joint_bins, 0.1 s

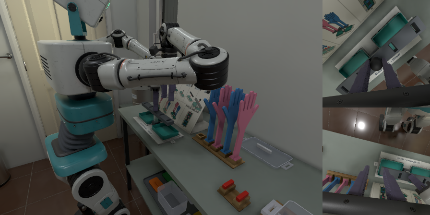R joints 101 62 -75 128 -69 106 -105, 321 -241 261, -1 0 -100, 7 100 0, 38. L joints 109 -1 -112 89 -69 70 38, 401 -61 128, 0 0 -100, -70 -72 0, 31. Torso joints 389. Base. Camera -140 -736 497, 60 70 -39, 76 -65 2

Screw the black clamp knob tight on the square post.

128 128 128 128 128 128 128 76 124 129 132 128 123 132 86 0 128 128 128 128
